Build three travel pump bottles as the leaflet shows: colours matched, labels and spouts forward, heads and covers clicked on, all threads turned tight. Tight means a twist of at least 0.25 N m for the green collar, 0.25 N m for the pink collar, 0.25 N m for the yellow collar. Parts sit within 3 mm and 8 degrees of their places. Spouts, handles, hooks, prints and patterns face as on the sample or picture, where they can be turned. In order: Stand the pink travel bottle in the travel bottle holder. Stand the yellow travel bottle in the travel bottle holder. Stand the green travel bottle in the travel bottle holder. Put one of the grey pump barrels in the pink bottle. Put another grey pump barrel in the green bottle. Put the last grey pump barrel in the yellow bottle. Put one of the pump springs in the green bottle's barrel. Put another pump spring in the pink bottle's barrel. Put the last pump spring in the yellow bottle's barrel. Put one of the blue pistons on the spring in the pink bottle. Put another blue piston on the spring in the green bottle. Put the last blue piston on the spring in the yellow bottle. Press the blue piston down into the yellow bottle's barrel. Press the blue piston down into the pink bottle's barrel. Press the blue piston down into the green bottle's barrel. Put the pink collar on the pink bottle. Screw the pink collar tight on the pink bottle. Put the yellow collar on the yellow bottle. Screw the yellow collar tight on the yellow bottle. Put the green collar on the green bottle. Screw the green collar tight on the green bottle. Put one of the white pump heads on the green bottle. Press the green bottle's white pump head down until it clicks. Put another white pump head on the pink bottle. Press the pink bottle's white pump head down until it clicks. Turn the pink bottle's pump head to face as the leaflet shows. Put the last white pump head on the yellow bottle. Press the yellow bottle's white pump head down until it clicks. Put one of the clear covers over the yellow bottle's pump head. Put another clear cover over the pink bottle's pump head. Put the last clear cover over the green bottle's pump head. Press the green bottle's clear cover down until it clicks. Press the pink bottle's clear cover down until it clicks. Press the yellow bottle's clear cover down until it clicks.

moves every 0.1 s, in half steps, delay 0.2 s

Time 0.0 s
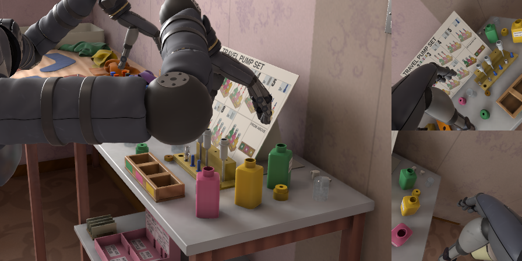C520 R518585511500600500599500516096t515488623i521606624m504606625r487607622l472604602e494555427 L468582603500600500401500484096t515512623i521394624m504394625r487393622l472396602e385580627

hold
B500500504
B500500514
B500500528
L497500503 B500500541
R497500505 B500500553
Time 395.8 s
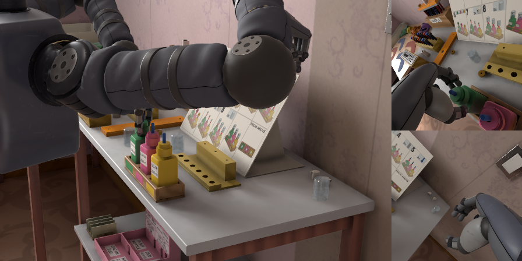C520 R540566523500600500578500562037t515521625i524573625m506573625r490540566l479539560e521543430 L467616584500600500489500401038t515480625i524427625m506427625r490460566l478461560e428538622

hold
hold
L500500502
hold
L500500500500500498500
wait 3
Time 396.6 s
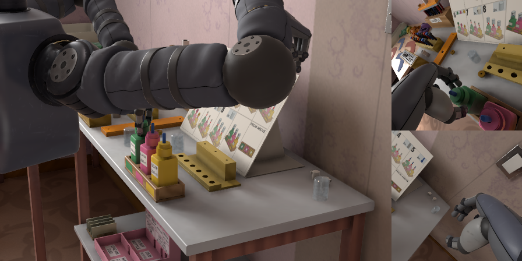C520 R540566523500600500578500562037t515521625i524573625m506573625r490540566l479539560e520543430 L467616584500600500489500401038t515480625i524427625m506427625r490460566l478461560e428538622

hold
hold
L500500500
hold
hold
hold
hold
L500500500499500502500
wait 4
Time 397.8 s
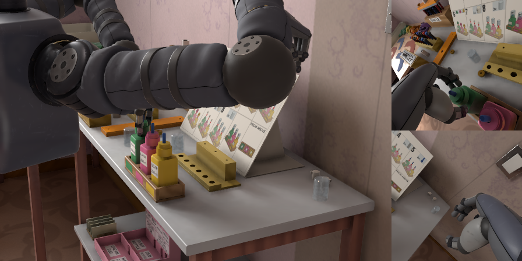C520 R540566523500600500578500562037t515521625i524573625m506573625r490540566l479539560e520543430 L467616584499600499489499401038t515480625i524427625m506427625r490460566l478461560e428538622

hold
hold
L500500500501502498500
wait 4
L498500500500498500500
hold
hold
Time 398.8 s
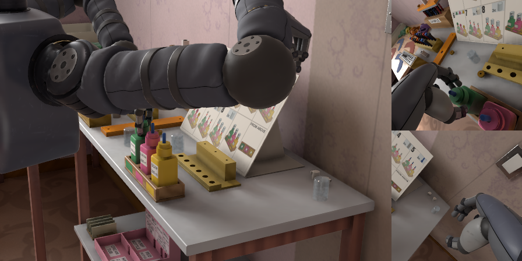C520 R540566523500600500578500562037t515521625i524573625m506573625r490540566l479539560e520543430 L467616584500600500488500401038t515480625i524427625m506427625r490460566l478461560e428538622

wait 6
L500500500500500502500
hold
L502500500
hold
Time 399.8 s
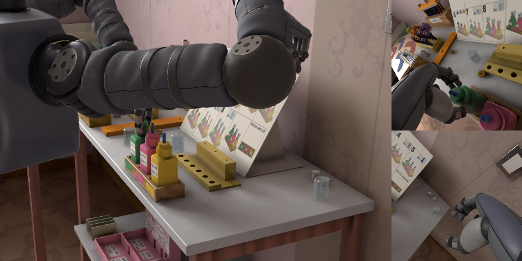C520 R540566523500600500578500562037t515521625i524573625m506573625r490540566l479539560e520543430 L467616584500600500489500401038t515480625i524427625m506427625r490460566l478461560e428538622

hold
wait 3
L498498500
L498498500498500499500
hold
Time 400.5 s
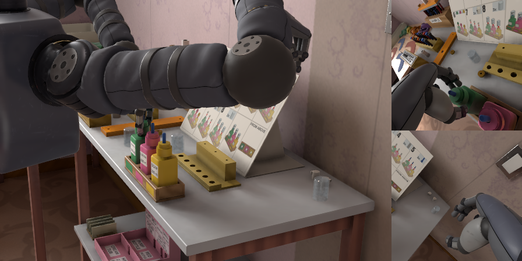C520 R540566523500600500578500562037t515521625i524573625m506573625r490540566l479539560e520543430 L467616584499600500489500401038t515480625i524427625m506427625r490460566l478461560e428538622

hold
hold
hold
L500500500502500500500
hold
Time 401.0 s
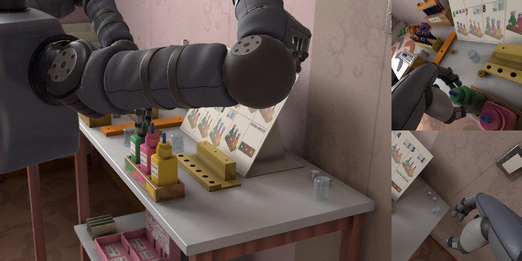C520 R540566523500600500578500562037t515521625i524573625m506573625r490540566l479539560e520543430 L467616584500600499489499401038t515480625i524427625m506427625r490460566l478461560e427538623

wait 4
L498502500
hold
hold
hold
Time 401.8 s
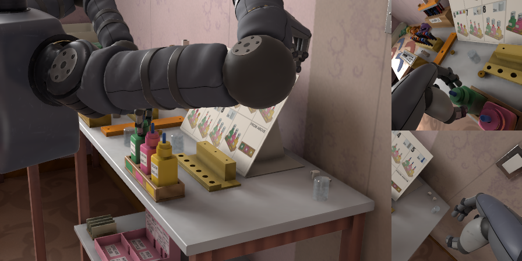C520 R540566523500600500578500562037t515521625i524573625m506573625r490540566l479539560e520543430 L467616584500600500488500401038t515480625i524427625m506427625r490460566l478461560e428538622

hold
hold
L501498498
L501498498500500502500
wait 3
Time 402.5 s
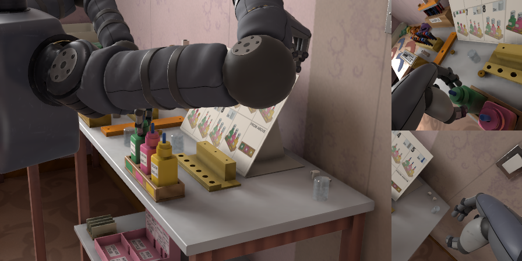C520 R540566523500600500578500562037t515521625i524573625m506573625r490540566l479539560e520543430 L467616584499600500489500401038t515480625i524427625m506427625r490460566l478461560e428538622

hold
L499500502
hold
L500500502500500498500
L500500500
hold
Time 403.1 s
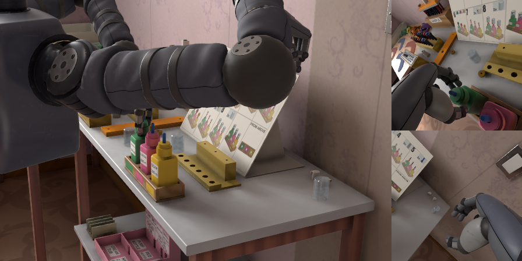C520 R540566523500600500578500562037t515521625i524573625m506573625r490540566l479539560e520543430 L467616584500600500489500401038t515480625i524427625m506427625r490460566l478461560e428538622

hold
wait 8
L500500498500500502500
hold
hold
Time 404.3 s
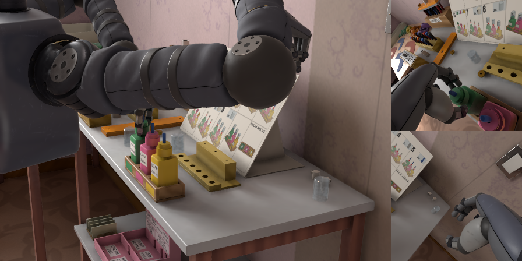C520 R540566523500600500578500562037t515521625i524573625m506573625r490540566l479539560e520543430 L467616584500600500489500401038t515480625i524427625m506427625r490460566l478461560e428538622

hold
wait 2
L500500502500500498500
hold
hold
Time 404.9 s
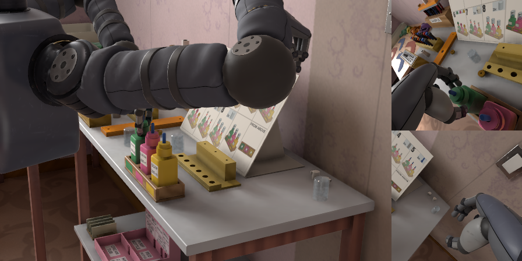C520 R540566523500600500578500562037t515521625i524573625m506573625r490540566l479539560e520543430 L467616584499600500488500401038t515480625i524427625m506427625r490460566l478461560e428538622

L498498500
hold
hold
hold
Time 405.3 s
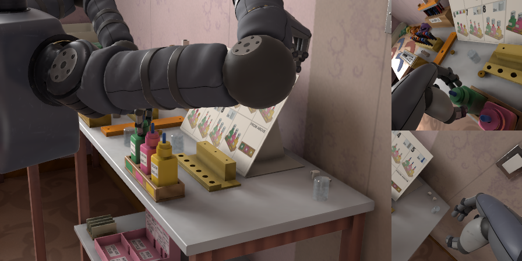C520 R540566523500600500578500562037t515521625i524573625m506573625r490540566l479539560e520543430 L467616584500600500489500401038t515480625i524427625m506427625r490460566l478461560e428538622

hold
L500502500
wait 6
L500498500
hold
hold
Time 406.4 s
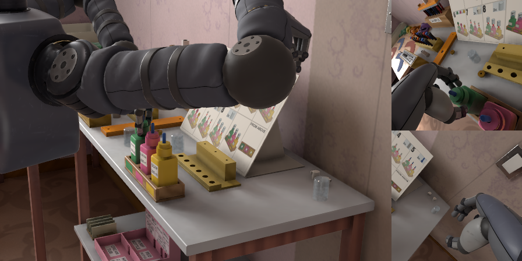C520 R540566523500600500578500562037t515521625i524573625m506573625r490540566l479539560e520543430 L467616584500600500489500401038t515480625i524427625m506427625r490460566l478461560e428538622

L500500500
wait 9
L500502500
L498502500499500502500
hold
hold
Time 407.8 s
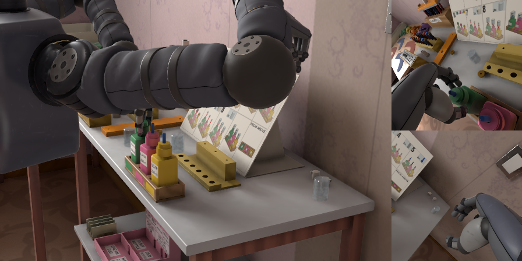C520 R540566523500600500578500562037t515521625i524573625m506573625r490540566l479539560e520543430 L467616584500600500488500401038t515480625i524427625m506427625r490460566l478461560e428538622

hold
hold
hold
L502498500501500498500
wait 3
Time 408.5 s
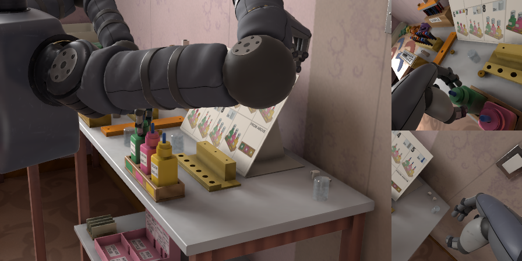C520 R540566523500600500578500562037t515521625i524573625m506573625r490540566l479539560e520543430 L467616584500600500489500401038t515480625i524427625m506427625r490460566l478461560e428538622

hold
hold
hold
L498500499
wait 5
L500500502
hold
hold
hold
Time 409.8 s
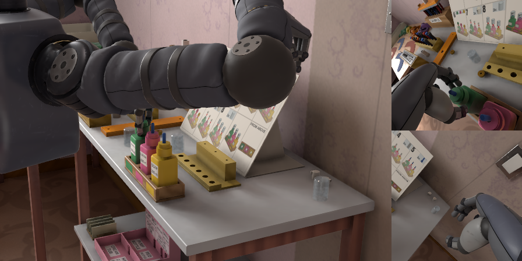C520 R540566523500600500578500562037t515521625i524573625m506573625r490540566l479539560e520543430 L467616584500600500489500401038t515480625i524427625m506427625r490460566l478461560e428538622

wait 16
L500498500
hold
L500500500500498502500
hold
L500500500500500500500
hold
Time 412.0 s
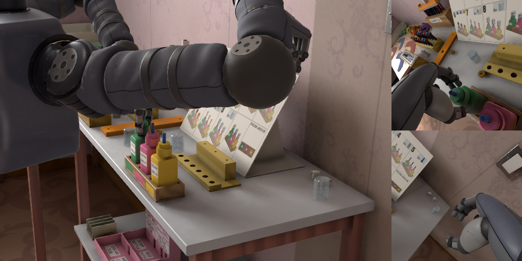C520 R540566523500600500578500562037t515521625i524573625m506573625r490540566l479539560e520543430 L467616584500600500489500401038t515480625i524427625m506427625r490460566l478461560e428538622

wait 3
L498500500
L498500500500502498500
hold
hold
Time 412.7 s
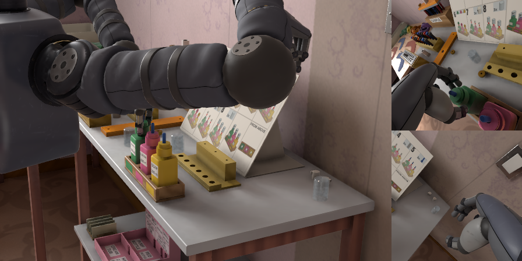C520 R540566523500600500578500562037t515521625i524573625m506573625r490540566l479539560e520543430 L467616584500600500489500401038t515480625i524427625m506427625r490460566l478461560e428538622

hold
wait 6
L500502500500498502500
hold
L500500498
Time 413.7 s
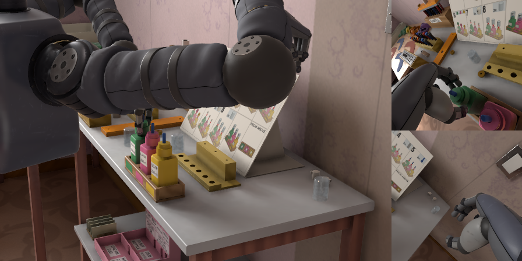C520 R540566523500600500578500562037t515521625i524573625m506573625r490540566l479539560e520543430 L467616584500600500488500401038t515480625i524427625m506427625r490460566l478461560e427538622

hold
L500500500
hold
hold
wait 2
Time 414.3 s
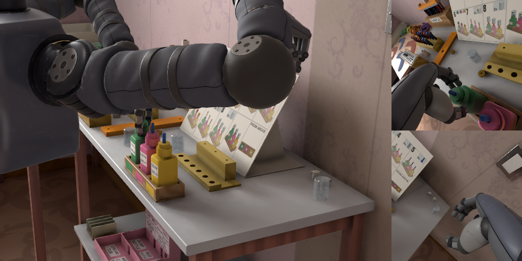C520 R540566523500600500578500562037t515521625i524573625m506573625r490540566l479539560e520543430 L467616584500600500489500401038t515480625i524427625m506427625r490460566l478461560e428538622

hold
L500498500500502498500
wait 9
L500500500500500502500
hold
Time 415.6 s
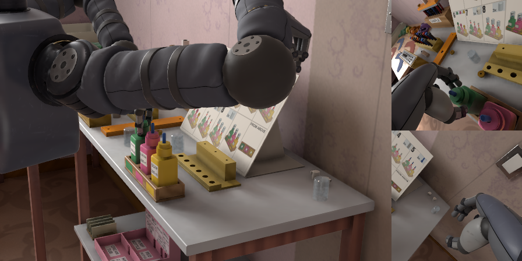C520 R540566523500600500578500562037t515521625i524573625m506573625r490540566l479539560e520543430 L467616584500600500488500401038t515480625i524427625m506427625r490460566l478461560e427538622

hold
L498502500500498500500
hold
L500500500
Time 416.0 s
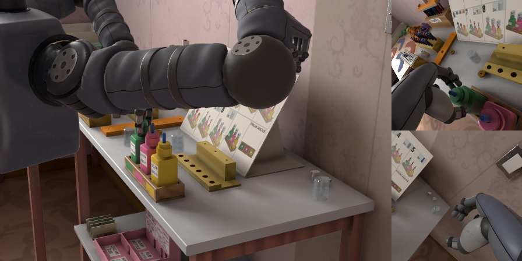C520 R540566523500600500578500562037t515521625i524573625m506573625r490540566l479539560e520543430 L467616584500600500488500401038t515480625i524427625m506427625r490460566l478461560e428538622

hold
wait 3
L500498500500502500500
hold
hold
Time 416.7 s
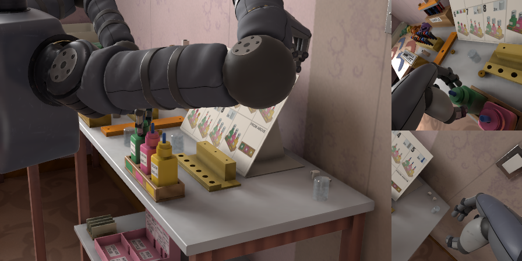C520 R540566523500600500578500562037t515521625i524573625m506573625r490540566l479539560e520543430 L467616584499600500489500401038t515480625i524427625m506427625r490460566l478461560e428538622

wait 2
L500500500498500499500
hold
L498500500
hold
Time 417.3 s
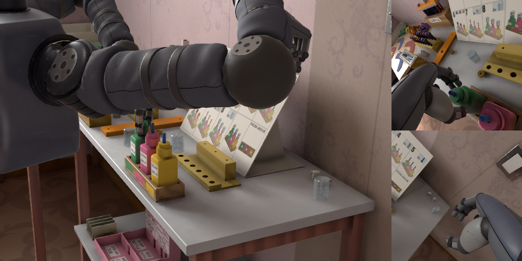C520 R540566523500600500578500562037t515521625i524573625m506573625r490540566l479539560e520543430 L467616584500600499488499401038t515480625i524427625m506427625r490460566l478461560e427538622

hold
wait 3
L500500500502500500500
hold
hold
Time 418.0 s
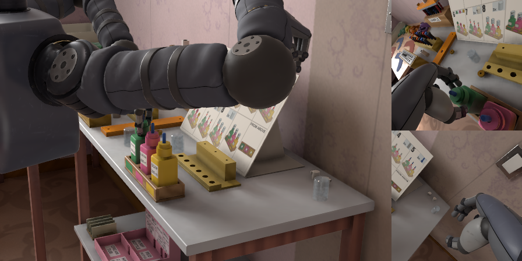C520 R540566523500600500578500562037t515521625i524573625m506573625r490540566l479539560e520543430 L467616584500600500488500401038t515480625i524427625m506427625r490460566l478461560e427538623

hold
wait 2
L500500500502498500500
hold
hold
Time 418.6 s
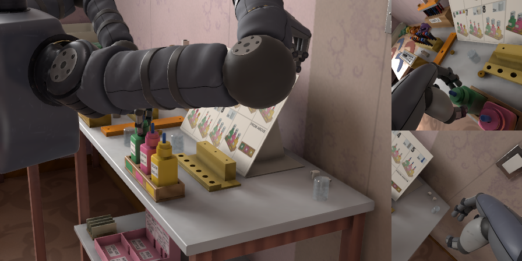C520 R540566523500600500578500562037t515521625i524573625m506573625r490540566l479539560e520543430 L467616584500600500488500401038t515480625i524427625m506427625r490460566l478461560e427538622

hold
hold
L500500500498502500500
hold
hold
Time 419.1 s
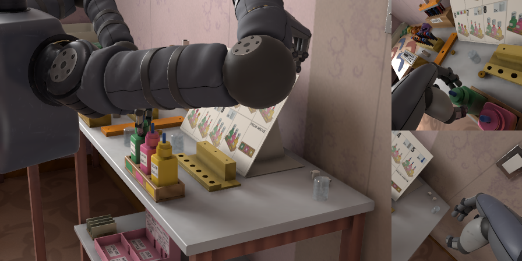C520 R540566523500600500578500562037t515521625i524573625m506573625r490540566l479539560e520543430 L467616584500600501489501401038t515480625i524427625m506427625r490460566l478461560e428538622

L498500499
hold
hold
L500500500499500502500
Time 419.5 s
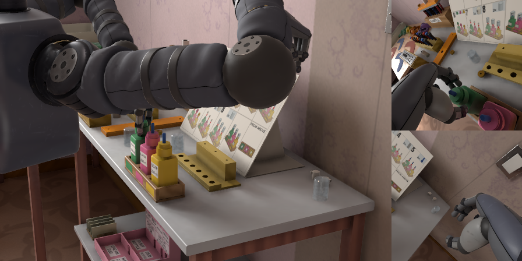C520 R540566523500600500578500562037t515521625i524573625m506573625r490540566l479539560e520543430 L467616584500600500488500401038t515480625i524427625m506427625r490460566l478461560e428538622

hold
L500500500500500500500
hold
L498500500
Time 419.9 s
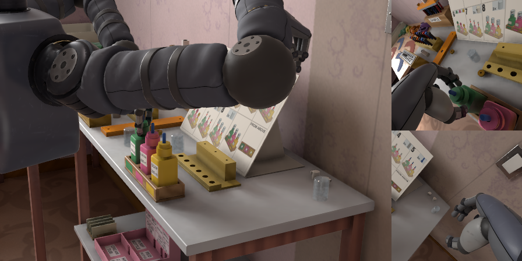C520 R540566523500600500578500562037t515521625i524573625m506573625r490540566l479539560e520543430 L467616584499600499488499401038t515480625i524427625m506427625r490460566l478461560e428538622

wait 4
L500498502
L500498502502498500500
hold
hold
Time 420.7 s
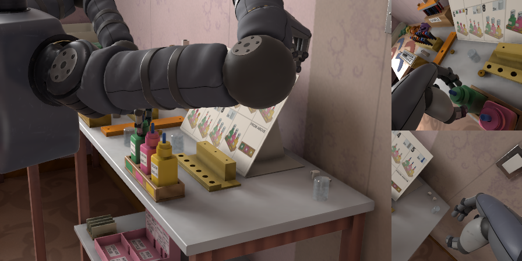C520 R540566523500600500578500562037t515521625i524573625m506573625r490540566l479539560e520543430 L467616584499600500488500401038t515480625i524427625m506427625r490460566l478461560e427538623

hold
hold
L500502500500502498500
Le498494500
L500500498
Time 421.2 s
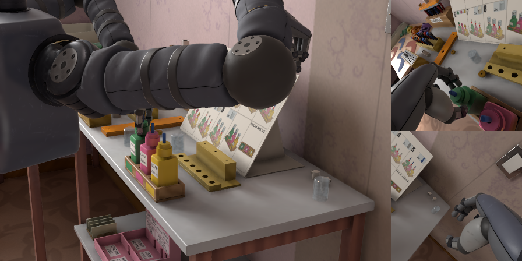C520 R540566523500600500578500562037t515521625i524573625m506573625r490540566l479539560e520543430 L467616584500600501489500401038t515480625i524427625m506427625r490460566l478461560e428538622

hold
L500500500498500500500
hold
hold
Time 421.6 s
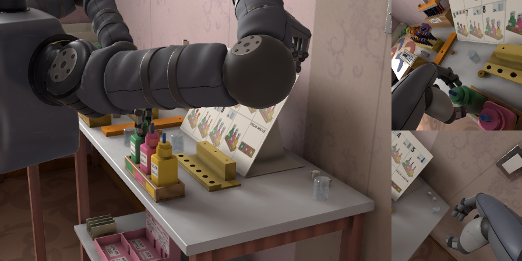C520 R540566523500600500578500562037t515521625i524573625m506573625r490540566l479539560e520543430 L467616584501600500488500401038t515480625i524427625m506427625r490460566l478461560e428537622

hold
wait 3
L500498500502500500500
hold
hold
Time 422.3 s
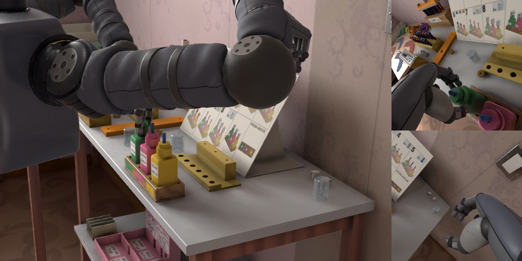C520 R540566523500600500578500562037t515521625i524573625m506573625r490540566l479539560e520543430 L467616584500600499488500401038t515480625i524427625m506427625r490460566l478461560e427538622

hold
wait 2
L500500500499500502500
hold
hold
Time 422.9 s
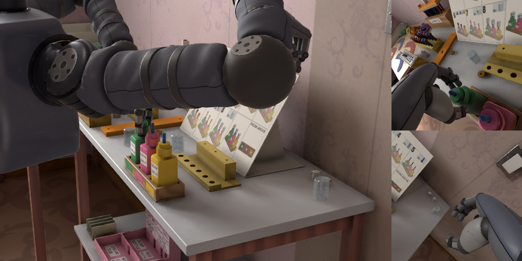C520 R540566523500600500578500562037t515521625i524573625m506573625r490540566l479539560e520543430 L467616584501600500488500401038t515480625i524427625m506427625r490460566l478461560e428537622

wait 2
L498502500
hold
L498500500501498498500
hold
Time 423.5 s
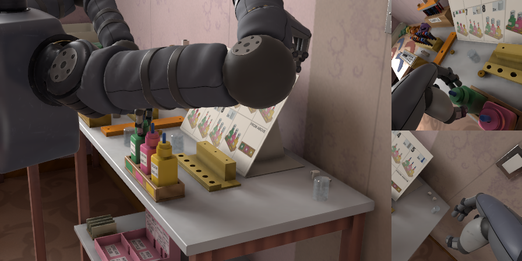C520 R540566523500600500578500562037t515521625i524573625m506573625r490540566l479539560e520543430 L467616584499600500488500401038t515480625i524427625m506427625r490460566l478461560e428538622

L500500500500500500500
hold
hold
hold
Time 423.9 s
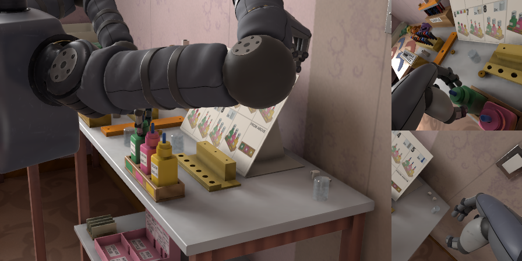C520 R540566523500600500578500562037t515521625i524573625m506573625r490540566l479539560e520543430 L467616584500600500489500401038t515480625i524427625m506427625r490460566l478461560e428538622

hold
hold
L500498500
hold
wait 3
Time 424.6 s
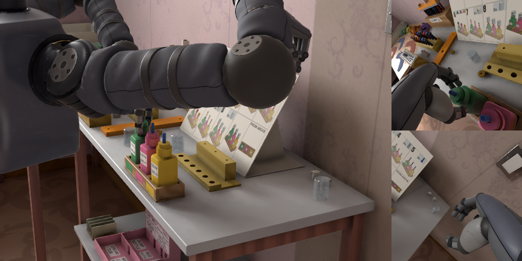C520 R540566523500600500578500562037t515521625i524573625m506573625r490540566l479539560e520543430 L467616584500600500489500401038t515480625i524427625m506427625r490460566l478461560e428538622

hold
L500500498
L500500498500502500500
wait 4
L500500502
L500500502500498500500
hold
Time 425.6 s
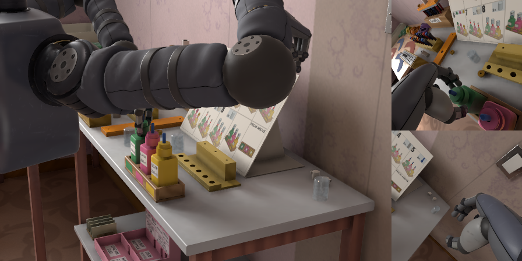C520 R540566523500600500578500562037t515521625i524573625m506573625r490540566l479539560e520543430 L467616584500600500488500401038t515480625i524427625m506427625r490460566l478461560e428538622

hold
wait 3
L500500500500502500500
hold
hold
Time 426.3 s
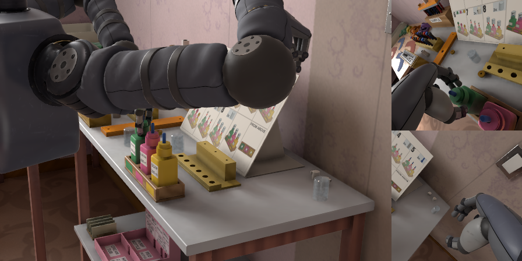C520 R540566523500600500578500562037t515521625i524573625m506573625r490540566l479539560e520543430 L467616584500600500489500401038t515480625i524427625m506427625r490460566l478461560e428538622

hold
hold
hold
L498498499500498500500
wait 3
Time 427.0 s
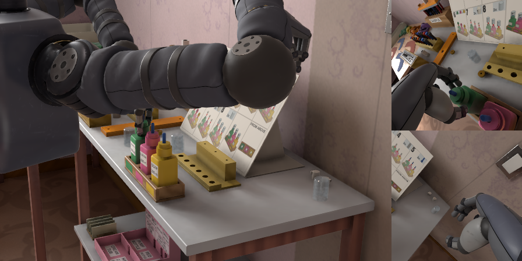C520 R540566523500600500578500562037t515521625i524573625m506573625r490540566l479539560e520543430 L467616584500600500489500401038t515480625i524427625m506427625r490460566l478461560e428538622

hold
hold
L500500502
L502502501
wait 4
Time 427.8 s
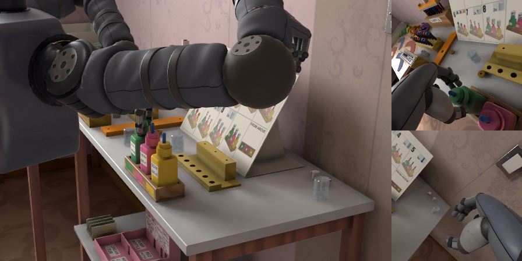C520 R540566523500600500578500562037t515521625i524573625m506573625r490540566l479539560e520543430 L467616584500600500489500401038t515480625i524427625m506427625r490460566l478461560e428538622

hold
L498498500500502500500
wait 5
L498500499
hold
hold
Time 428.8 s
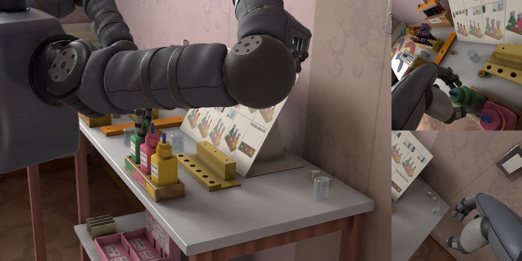C520 R540566523500600500578500562037t515521625i524573625m506573625r490540566l479539560e520543430 L467616584500600500488500401038t515480625i524427625m506427625r490460566l478461560e427538622

hold
hold
hold
L502502500500498500500
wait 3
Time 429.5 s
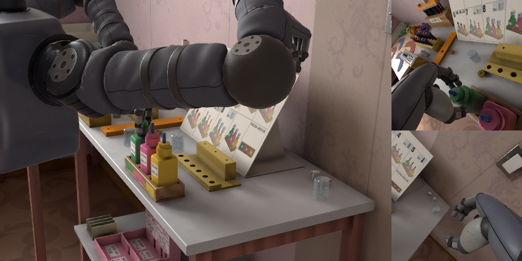C520 R540566523500600500578500562037t515521625i524573625m506573625r490540566l479539560e520543430 L467616584500600500489500401038t515480625i524427625m506427625r490460566l478461560e428538622

hold
hold
L500498502
hold
hold
L498500500
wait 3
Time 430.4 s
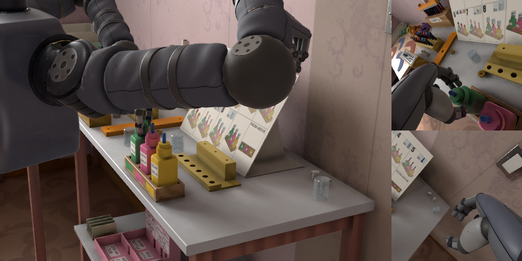C520 R540566523500600500578500562037t515521625i524573625m506573625r490540566l479539560e520543430 L467616584500600500489500401038t515480625i524427625m506427625r490460566l478461560e428538622

hold
hold
L500500500500502498500
hold
L500500500500500500500
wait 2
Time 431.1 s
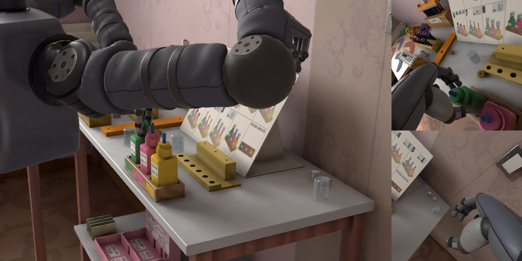C520 R540566523500600500578500562037t515521625i524573625m506573625r490540566l479539560e520543430 L467616584501600500488500401038t515480625i524427625m506427625r490460566l478461560e427538622

hold
hold
hold
L500500498500500502500
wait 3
